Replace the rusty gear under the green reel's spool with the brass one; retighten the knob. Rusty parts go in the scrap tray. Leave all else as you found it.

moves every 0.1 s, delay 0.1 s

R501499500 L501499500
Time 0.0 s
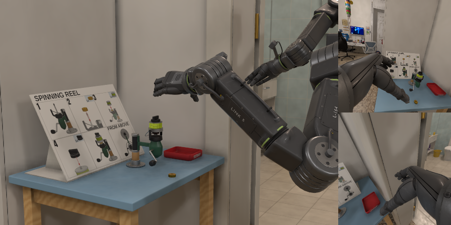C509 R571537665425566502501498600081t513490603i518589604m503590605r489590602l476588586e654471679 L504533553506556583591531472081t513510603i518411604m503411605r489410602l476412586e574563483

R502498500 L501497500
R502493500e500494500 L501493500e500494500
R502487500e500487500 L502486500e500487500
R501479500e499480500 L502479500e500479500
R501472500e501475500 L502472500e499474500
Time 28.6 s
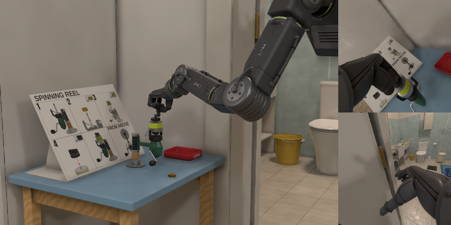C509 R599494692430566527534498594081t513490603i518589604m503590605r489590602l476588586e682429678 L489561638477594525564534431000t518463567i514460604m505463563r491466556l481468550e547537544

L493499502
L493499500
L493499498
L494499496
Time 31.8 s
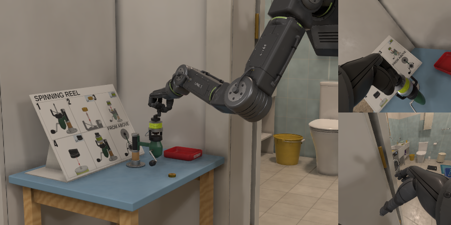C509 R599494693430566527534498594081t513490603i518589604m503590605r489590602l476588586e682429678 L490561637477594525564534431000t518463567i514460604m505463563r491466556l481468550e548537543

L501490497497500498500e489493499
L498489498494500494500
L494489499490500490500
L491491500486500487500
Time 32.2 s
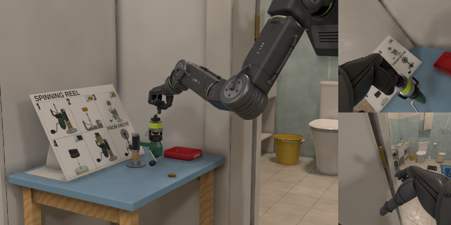C509 R599494692430566527534498594081t513490603i518589604m503590605r489590602l476588586e682429678 L490558636482596520566527430000t518463567i514460604m505463563r491466556l481468550e543534543

L491492500483500485500
L493494500483500484500
L496495499487500488500
hold
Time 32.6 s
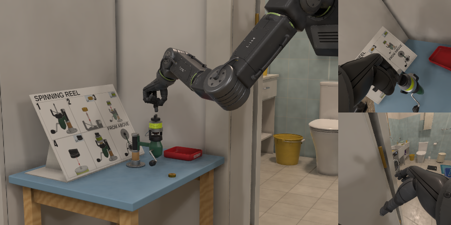C509 R599494693430566527534498594081t513490603i518589604m503590605r489590602l476588586e682429678 L487557636499600501568501427000t518463567i514460604m505463563r491466556l481468550e534529550

hold
hold
hold
hold
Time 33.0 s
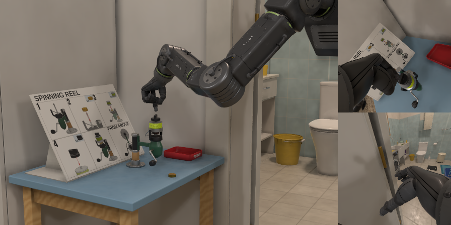C509 R599494692430566527534498594081t513490603i518589604m503590605r489590602l476588586e682429678 L487556636500600499568499427000t518463567i514460604m505463563r491466556l481468550e533528551

Lt500500502i500497501
L501499500t499502515i499485504m499500509
Lt497516532i501468504m499488529
Lt496535534i504464501m499469539l501500500
Lt496544520i504470498m501451531
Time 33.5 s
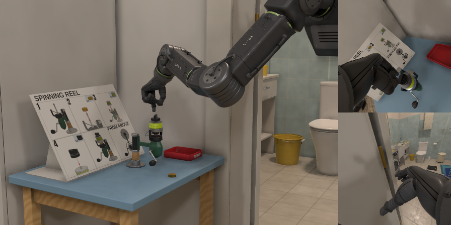C509 R599494692430566527534498594081t513490603i518589604m503590605r489590602l476588586e682429678 L487556636500600499568499427008t516470591i514439608m504459583r491466556l481468550e533528551

Lt498531506i505481497m501463514l501499500
Lt499516499i503488497m501478502
Lt500506498m500490499
hold
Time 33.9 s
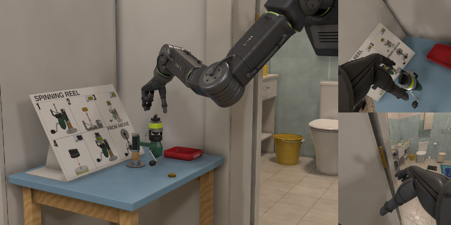C509 R599494692430566527534498594081t513490603i518589604m503590605r489590602l476588586e682429678 L487556636500600500568499427081t513508604i520412605m505414606r491466556l482467550e533528551

hold
hold
Lt500501500
L501501499501496500500t500489502i500505501m500506500
L501503499501489501500t500483502i500511501m500511500
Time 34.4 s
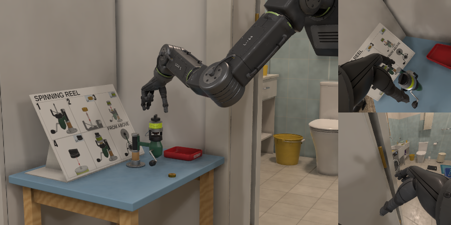C509 R599494692430566527534498594081t513490603i518589604m503590605r489590602l476588586e682429678 L487556636500600500568499427081t513510603i520411604m505411605r491466556l482467550e533528551

L501505499501482502500i500513501m500512500
L501507500501478502500t500489500i500511500m500512500
L501507500501476502500t500490500i500511500m500512500
L501506500501476502500t500488500i500511500m500512500
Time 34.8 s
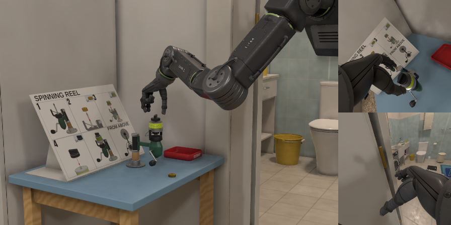C509 R599494692430566527534498594081t513490603i518589604m503590605r489590602l476588586e682429678 L487558636499600501581501441054t513492605i520426606m505426605r491466556l482467550e537532555

L502504501501476502500t500487500i500511500m500512500e495498508
L503503504501477502500t500489500i500512500m500512500e462466495
L504502504501478502500t500491500i500512500m500512500e435434491
L502503499501478502500t500496498i500504499m500502499e429415498
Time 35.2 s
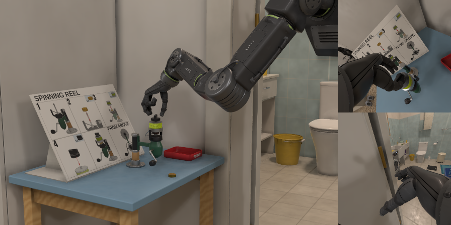C509 R599494693430566527534498594081t513490603i518589604m503590605r489590602l476588586e682429678 L488560638497600502593504464025t513478605i520441606m505441605r491466556l482467550e529525555

L498504491500479501500t500499500i500503500m500502500e442418506
L495503487500484500500t500498500i500502500m500501500e465443507
Lt501491498i499506499m500506499r500500498l500500499
L498499493t500499500i500502500m500502500r500500499l500501500
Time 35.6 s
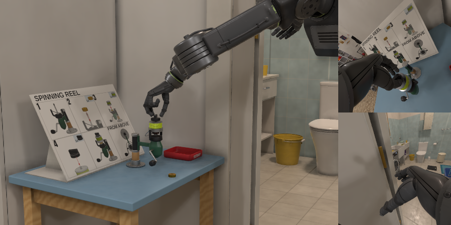C509 R599494693430566527534498594081t513490603i518589604m503590605r489590602l476588586e682429678 L487561636494600502599506486014t513473604i520447605m505446605r492466555l482467550e514504557

Lt500497499i500502499m500501499
Lt499504501i501499501m500499501r500500501l500500501
Lt500498500i500504500m500504500
Lt500498501
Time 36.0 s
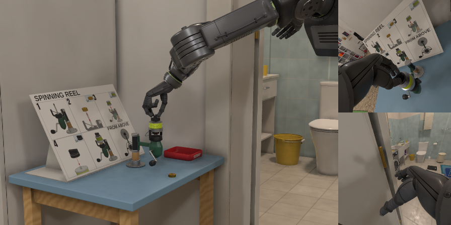C509 R599494692430566527534498594081t513490603i518589604m503590605r489590602l476588586e682429678 L487561636495600502599506486012t513472604i520448605m505447605r492466555l482467550e514503556

Lt500496500i500506500m500505500
Lt500496500i500505500m500504500
Lt499500500i500502500m500504500
Lt500495499i499503499m500501499
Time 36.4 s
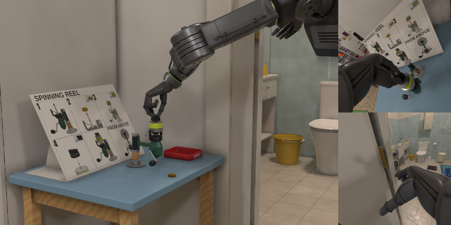C509 R599494692430566527534498594081t513490603i518589604m503590605r489590602l476588586e682429678 L487561636495600502599505486005t513470605i520453606m505452605r492466555l482467550e514503556

Lt501488496i499505498m500504498r500500498l501500498
Lt502481492i498508496m500507496
L503500501500498500500i498509496r500500497e497494507
L503500502500493500500t502482493i498510496m499509496l501500498e489475518
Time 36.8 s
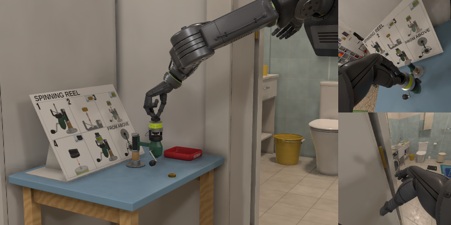C509 R599494692430566527534498594081t513490603i518589604m503590605r489590602l476588586e682429678 L487561636495600501599505487003t513468604i520453605m506452605r492466553l482467549e514503557

L503500501500486500500r500500498e484458529
L501499500500481499500t503484494r500500498l501500498e484450537
L501499499499479499500r500500498l500500498e489452540
L501499499499473499500e495453549
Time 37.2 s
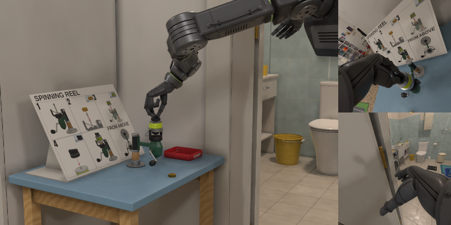C509 R599494692430566527534497594081t513490603i518589604m503590605r489590602l476588586e682429678 L487561636495600501600505504003t511468604i520454605m505451605r492466551l483467546e509489566

L501499499499465500500t504484494m500510495r500500498l500500498e502453560
L500497499499466501500e505462552
L499495499499477501500
Lt504484494m499511495r500499498l500499499e503489517
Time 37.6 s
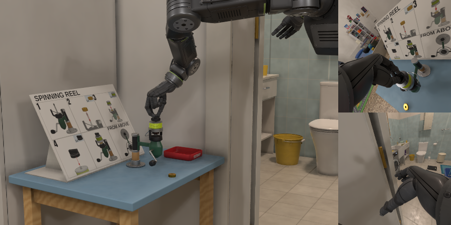C509 R599494692430566527534498594081t513490603i518589604m503590605r489590602l476588586e682429678 L487561636496600499594504534003t512468604i521454605m506451605r492467549l482467545e509477581

hold
hold
Lt503482493m499508496r500499499l500499499
hold
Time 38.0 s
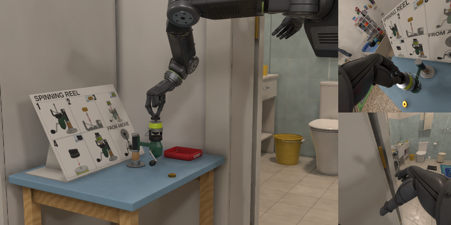C509 R599494692430566527534498594081t513490603i518589604m503590605r489590602l476588586e683429678 L487560636496600498592505540003t513469605i521454605m506453605r492466548l482466544e510475583

hold
L501496499
L501492497501502501500e499494497
L501490491502508503500e496489486
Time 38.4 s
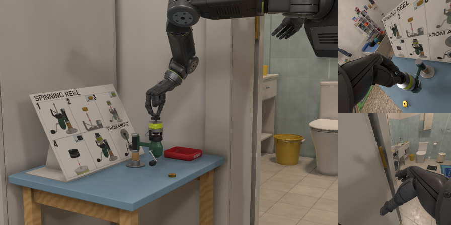C509 R599494693430566527534498594081t513490603i518589604m503590605r489590602l476588586e682429678 L487559636495600498592505539003t513469605i521454605m506453605r492465547l482465543e510475582

L501490482502515504500
L500497468502521505500
L499504457501523504500
Re499501501 L499515450501524503500e496510437
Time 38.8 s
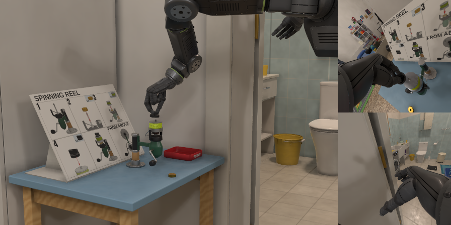C509 R599494692429566527534498594081t513490603i518589604m503590605r489590602l476588586e682429678 L486558626490599502598510517003t513469605i521454605m506453605r492465547l482465543e507472570

L500524448500524502500e501518435
L500533449499524502500e506525438
L499538452498524502500e509524446
L498544457498523502500e509521460
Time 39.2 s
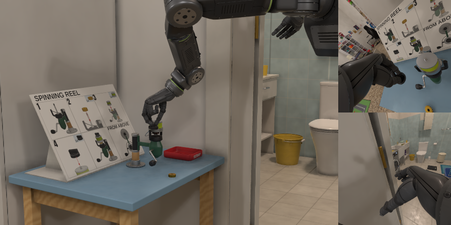C509 R599494692430566527534498594081t513490603i518589604m503590605r489590602l476588586e682428679 L486568612489599504599511493003t513469605i521454605m506453605r492465547l482465543e508479550

L498548463498524501500e507517476
L498552470498524500500e505518489
L499555476498524498500e504521498
L500555483498524497500e503523507
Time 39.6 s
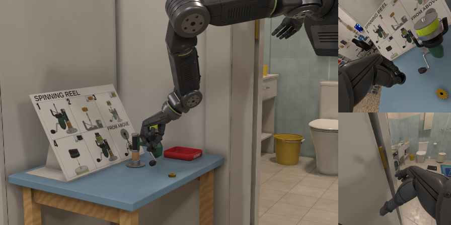C509 R599494692430566527534498594081t513490603i518589604m503590605r489590602l476588586e682429678 L485586600490599504593511464003t513469605i521454605m506453605r492465547l482465543e510485544

L500551489498523496500
L501543494498520496500
L502534497498515496500
L502523499499509498500
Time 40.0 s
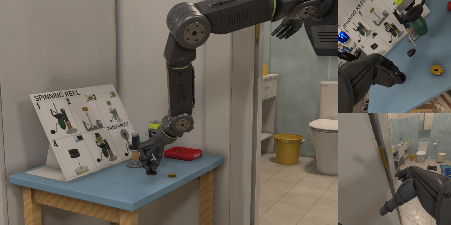C509 R599494692430566527534498594081t513490603i518589604m503590605r489590602l476588586e682429679 L485600598495600504584506446003t513469605i521454605m506453605r492465547l482465543e511492548

L501515499
hold
L501503500
hold
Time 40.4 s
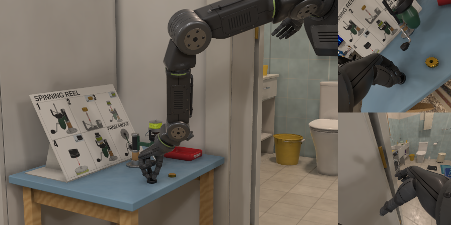C509 R599494692430566527534498594081t513490603i518589604m503590605r489590602l476588586e682429679 L485603598496600503582505443003t513469604i521454605m506453605r492465547l482465543e512494549

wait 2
L501499500t502491497i499505498m500504498
Lt501500500i500500501m500501500
L501498500t500501500i500499500m500499500
L501497500t500501500i500498500m500498500
L501495500t500502499i500498499m500498499
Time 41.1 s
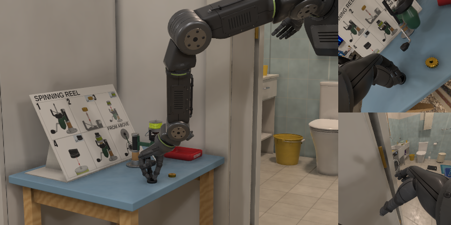C509 R599494692430566527534498594081t513490603i518589604m503590605r489590602l476588586e682429679 L485603598496600503582505443007t513471605i521452606m506451605r492465547l482465543e511494549

L501491500t500499500i500501500m500501500
L502483500501501504500t500504500i500495500m500496500r500500501l500500501
L502475500502502507500t500510500i499489500m500490501r500501503l500500502
L503462502504503511500t500515500i499484500m500484501l500501502
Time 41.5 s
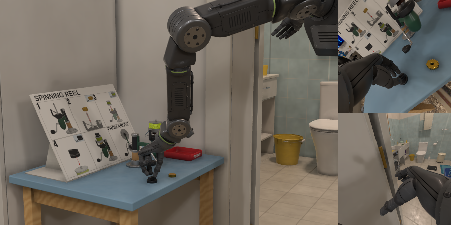C509 R599494692430566527534498594081t513490603i518589604m503590605r489590602l476588586e682429679 L485599598493600504581508442015t513475605i521447606m506447605r492465548l482465544e511492546

L503452506504504512500t500517500i499482500m500482500r500501506l501502505
L503443513504505512500t500516500i500485500m499484500l500501503
L503440520503506509500m499491500l500500503
L503441529503506505500r500500502l500500501
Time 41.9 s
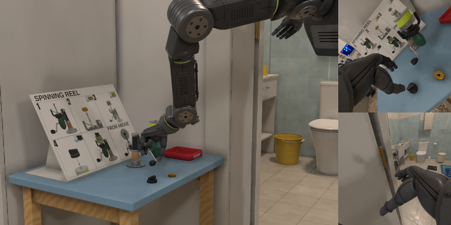C509 R599494692430566527534498594081t513490603i518589604m503590605r489590602l476588586e682429679 L485580603480597509576522438055t513494605i520427606m505427606r492466554l482467548e512484538

L504444538502507502500l500500501
L504452547501507500500l501500502
L504459553500507498500e493493517
L504470558498507494500
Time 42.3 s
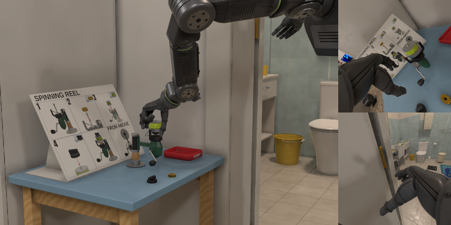C509 R599494692430566527534498594081t513490603i518589604m503590605r489590602l476588586e682429679 L486566616480597511571522434056t513496605i520427606m505426606r492466555l482467550e512480537

L504480558495507490500
L503492550491506486500
L502502540490505485500
L501510525492503488500
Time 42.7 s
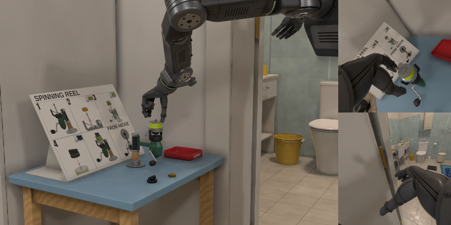C509 R599494693430566527534498594081t513490603i518589604m503590605r489590602l476588586e682429678 L487563633494600504569507428056t513496605i520427606m505426606r492466555l483467550e508479550

L502516512
L501516503
L502513500
L501508499
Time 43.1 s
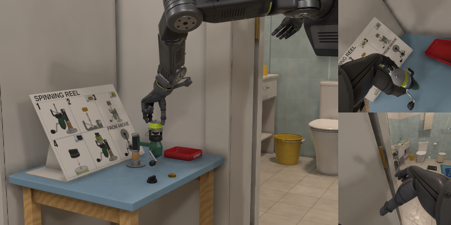C509 R599494692430566527534498594081t513490603i518589604m503590605r489590602l476588586e682429678 L487568636500600500568500427056t513496605i520427606m505426606r492466555l483467550e508480556

hold
hold
Lt500497500i500501500m500503500
Lt500495500i500504500m500505500
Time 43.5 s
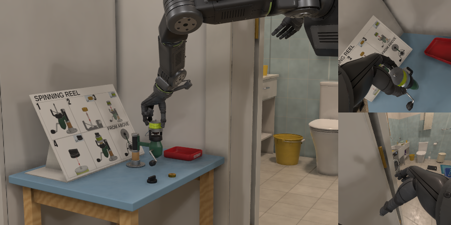C509 R599494692430566527534498594081t513490603i518589604m503590605r489590602l476588586e682429678 L487569636500600500568500426056t513495605i520427606m505427606r492466555l483467550e508481557

Lm500505500
Lt499495500i500504500m500505500
Lt499496500i500504500m500506500
Lt500496500i500504500m500506500
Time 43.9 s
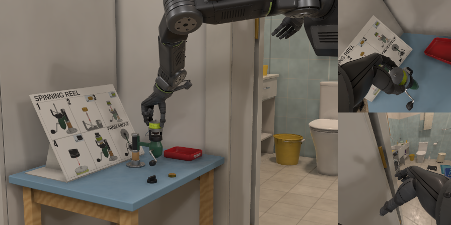C509 R599494692430566527534498594081t513490603i518589604m503590605r489590602l476588586e682429678 L487569636500600500568500427045t513490605i520432606m505433606r492466555l483467550e508481557

Lt500501500i500505500m500501500
Lt500499500i500501500m500502499
Lt500492499i499503499m500505498l500500499
Lt501484498i499506499m500508498r500500498l500500498
Lt501481497i499509499m500510498
Li499509499r500500497l500500498
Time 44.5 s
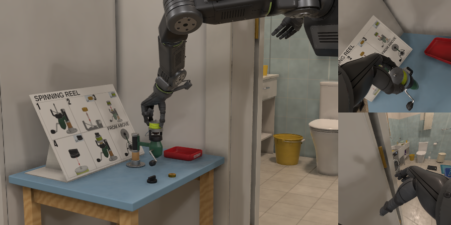C509 R599494692430566527534498594081t513490603i518589604m503590605r489590602l476588586e682429678 L487569636500600500568500427041t512488604i520434605m505435605r492466553l482467548e508481557

Lt501481497i499510499m500511498l500500498
Lm500511497r500500498
Lr500500498l500500498
hold
Lr500500498l500499498
L502497500
L502494499r500499498l500499498
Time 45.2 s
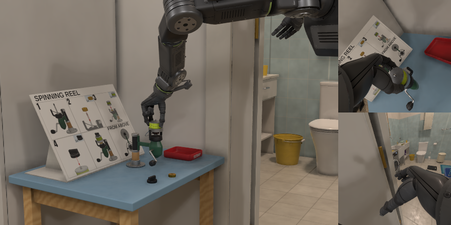C509 R599494692430566527534498594081t513490603i518589604m503590605r489590602l476588586e682429678 L487569636500600500568500427041t512488605i520434606m505435606r492467550l482466545e508481557

L502488499
L502481499
L502475500i499510498r499499499l500499499
L502470499
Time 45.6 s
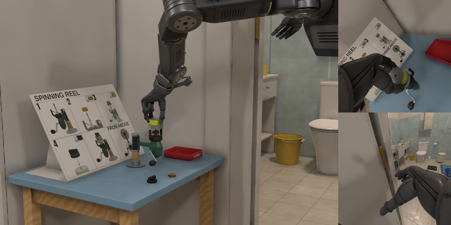C509 R599494692430566527534498594081t513490603i518589604m503590605r489590602l476588586e682429678 L487564636500600500568500427040t512488605i520434606m505435606r492465548l482465543e508479554

L498472495503499504500
L493478488507498509500
L485489477509496514500r500499499
L477503466510495516500
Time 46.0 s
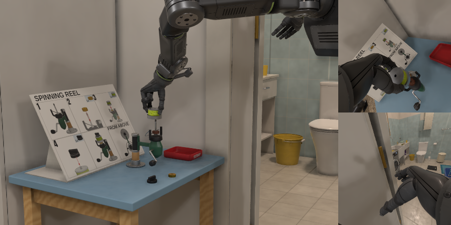C509 R599494692430566527534498594081t513490603i518589604m503590605r489590602l476588586e682429678 L484557633492600506569510428040t512488605i520435605m505436605r491465547l482464543e509478547

L471517460508495514500
L468530458505494510500
L469540461502494506500e501510500
L473548466500493503500
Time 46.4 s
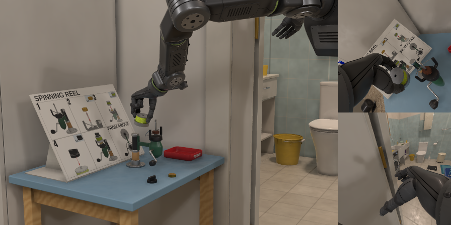C509 R599494692430566527534498594081t513490603i518589604m503590605r489590602l476588586e682429678 L472567619478597512572524435040t512488605i520435605m505436605r492464547l482464543e510481541

L477554471499493500500
L482559476498493496500
L486560483496494491500
L490560488494494486500
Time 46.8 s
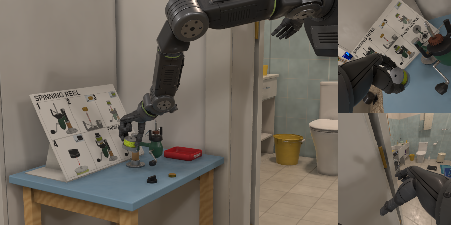C509 R599494692430566527534498594081t513490603i518589604m503590605r489590602l476588586e682429678 L467584612482598509577520439040t512488605i520435605m505436605r492464547l482464543e510488548

L494552493493495484500
L497542497494496485500
L499528501496497490500
L500518501
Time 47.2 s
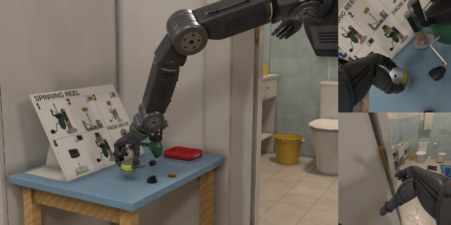C509 R599494692430566527534498594081t513490603i518589604m503590605r489590602l476588586e682429678 L465599610498600502581502442040t512488605i520435605m505436605r492464547l482464543e511496559

L501510500499499498500
hold
hold
hold
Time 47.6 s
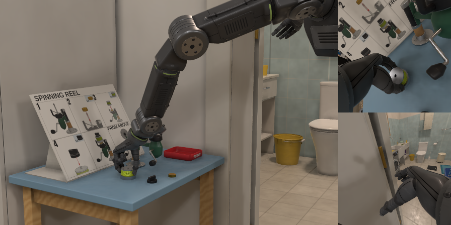C509 R599494692430566527534498594081t513490603i518589604m503590605r489590602l476588586e682429678 L465602610500600501582500443040t512488605i520435605m505436605r492464547l482464543e511498562

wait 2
Lt502485497i499507499m500507498
Lt501495500i500502500m500502500
L501498500t500501500i500499500m500499500
L501497500t500501500i500499500m500499500
L501494500t500501500i500498500m500498500
L501490500t500502500i500498500m500498500e497491501
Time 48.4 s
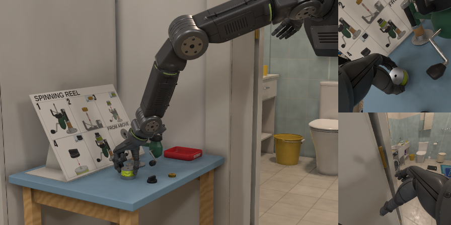C509 R599494692430566527534498594081t513490603i518589604m503590605r489590602l476588586e682429678 L465602610500600501582500443045t512490605i520433605m505434606r492464547l482464543e511497562

L502484500501501502500t500505500i500495500m500494500r500501501l500501501e496486496
L503477499501501505500i500495500m500493500r500502503l500502504
L505467500504502510500r500501505l500501503
L508456504506503515500r500501504l501501504
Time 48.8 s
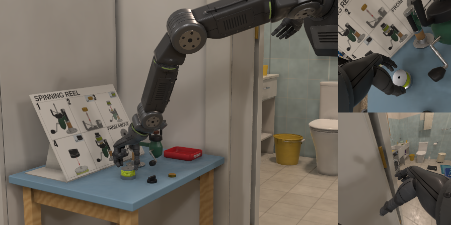C509 R599494693430566527534498594081t513490603i518589604m503590605r489590602l476588586e682429678 L466594610493600503581507442055t512495605i520427605m505427606r492466551l481466546e510492558

L513447510507505517500l501501503
L518441517507506515500t501497500i500503500m501503500r500500504l501501504
L523441524505507510500t501492500i500509500m501509500
L527443530503507505500t500499500i500501500m500503500
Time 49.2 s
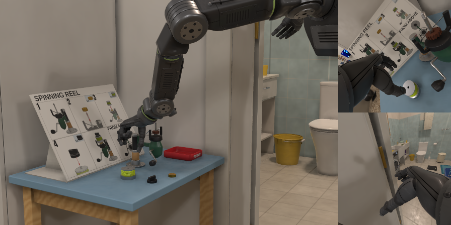C509 R599494692430566527534498594081t513490603i518589604m503590605r489590602l476588586e682429678 L470578615479597510576522438050t513492605i520431605m506430606r492466554l482467550e510485547

L530448535502507501500t500494500i499503500m500503499l500500499
L533454538501508498500t500499500i500503500m500503500l500500499
L533464538498508494500t500496500i500505500m500505500l500501500e496487510
L532475537495507490500t500496500i500505500m500505500l500500501
